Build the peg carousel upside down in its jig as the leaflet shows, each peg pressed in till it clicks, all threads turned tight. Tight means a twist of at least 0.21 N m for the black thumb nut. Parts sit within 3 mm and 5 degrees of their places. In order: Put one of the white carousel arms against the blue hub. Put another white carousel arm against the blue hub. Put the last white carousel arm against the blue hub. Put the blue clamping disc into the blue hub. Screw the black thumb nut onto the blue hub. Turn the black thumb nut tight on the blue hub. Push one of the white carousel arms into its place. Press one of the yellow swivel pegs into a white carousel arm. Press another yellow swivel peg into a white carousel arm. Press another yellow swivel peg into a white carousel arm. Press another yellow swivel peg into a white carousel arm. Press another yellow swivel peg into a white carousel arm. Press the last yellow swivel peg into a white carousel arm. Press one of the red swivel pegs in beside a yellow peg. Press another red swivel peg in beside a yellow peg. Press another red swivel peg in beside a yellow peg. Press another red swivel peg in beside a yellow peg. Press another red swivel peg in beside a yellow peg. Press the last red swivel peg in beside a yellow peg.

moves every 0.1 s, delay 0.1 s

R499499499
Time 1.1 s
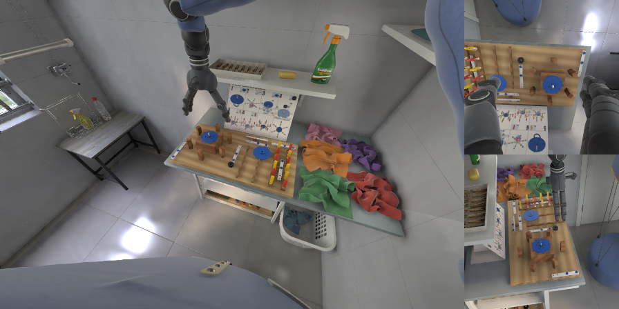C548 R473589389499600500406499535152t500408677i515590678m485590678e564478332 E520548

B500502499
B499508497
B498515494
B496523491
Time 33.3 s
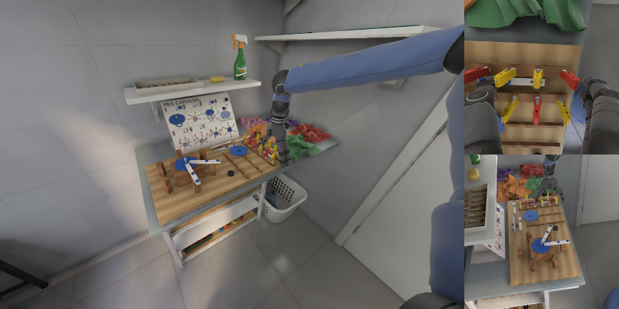C535 R551616415500600501550501413152t500409676i515590678m485590678e628498344 E490535

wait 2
R501499496
R503500493
R506500489
R508500485t500502501
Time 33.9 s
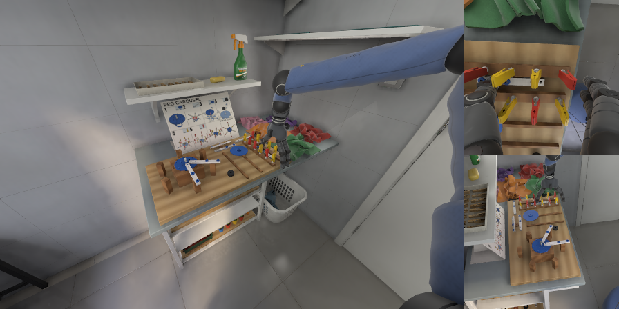C535 R552617414500600501550501413152t500408676i515590678m485590678e629498344 E490535

R509499482
R510499481
R510499480
R510499480t500502501
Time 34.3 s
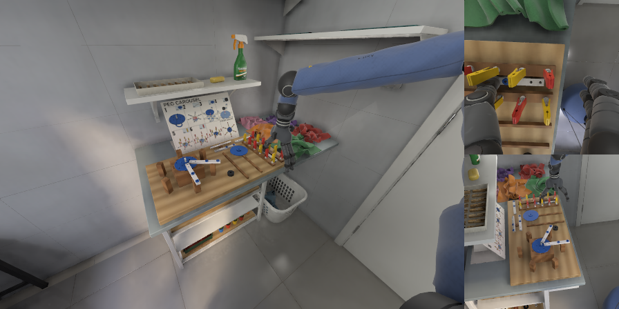C535 R556617408499600501550501413152t500408676i515590678m485590678e635499340 E490535

R510499480e513502490
R510499481t500503501e512501490
R510499481
R510499480
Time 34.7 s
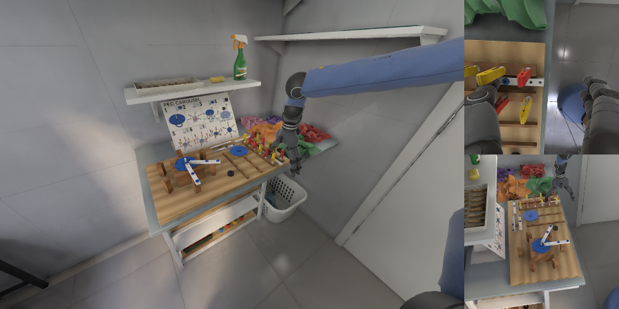C535 R560617400500600501550501413152t500409677i515590678m485590678e642500334 E490535

R509499482t500502501
R508499484
R507499487
R505499489
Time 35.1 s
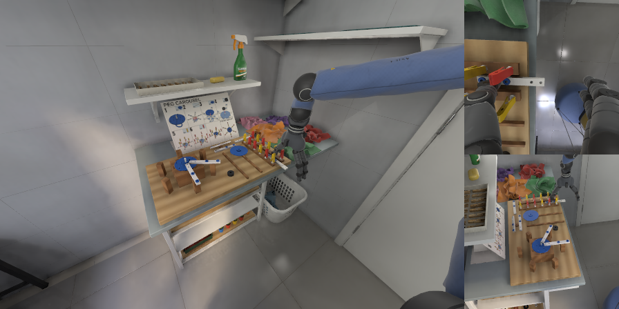C535 R564617393499600501550501413152t500409677i515590678m485590678e648502330 E490535

R503500492
R502500494
hold
R500499498t500502501
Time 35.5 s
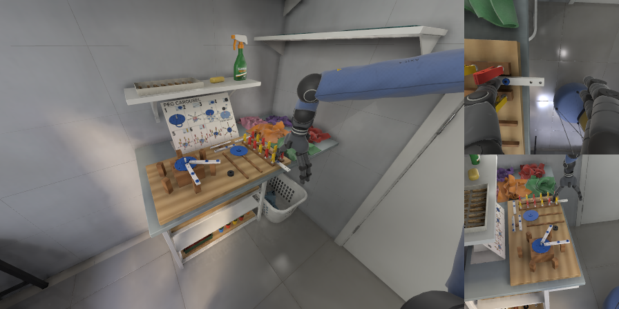C535 R566617390499600501550501413152t500409677i515590678m485590678e651503327 E490535

hold
hold
R499495499
R499492499
R499492499e497495500
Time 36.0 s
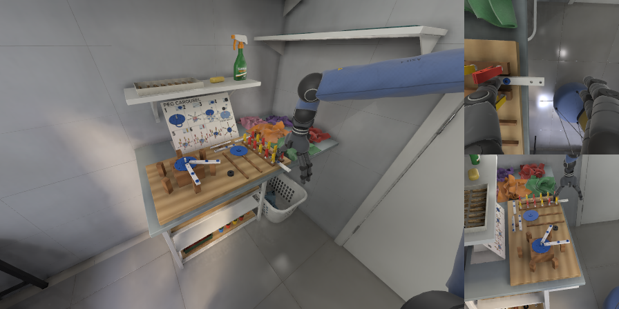C535 R566616389500600501550501413152t500410677i515590678m485590678e651502327 E490535

Rt500499499
hold
hold
R500493499t500503499i500495500m500495500
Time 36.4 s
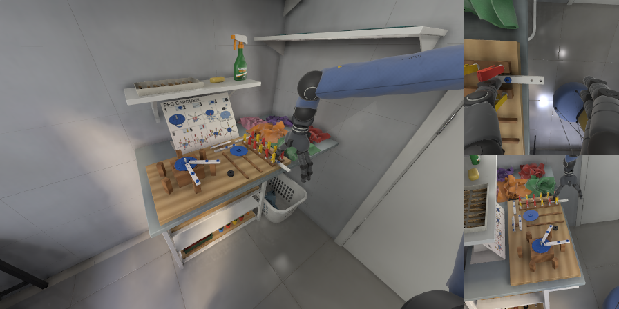C535 R566615389500600500550500413152t500410677i515590678m485590678e650501327 E490535

R500485499t500512500i500487500m500487500
R499473499500502500500t500512500m500487500
R498465500500505500500t500511500i500488500m500488500
R497462501500513500500t500507500i500488500m500488500e497486493
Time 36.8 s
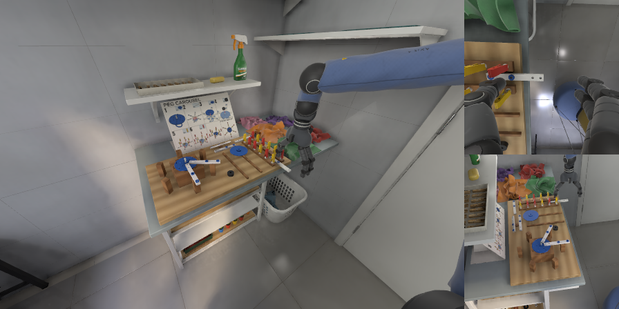C535 R566607389500600500548500412134t500421677i515577678m485577678e650499325 E490535

R497466502500522499500t500506500i500488500m500488500e495486495
R497478504500530499500t500505500i500488500m500488500e495493500
R496493505500535500500t500506500i500488500m500488500e496501505
R496505506500537500500t500507500i500488500m500488500e498507508
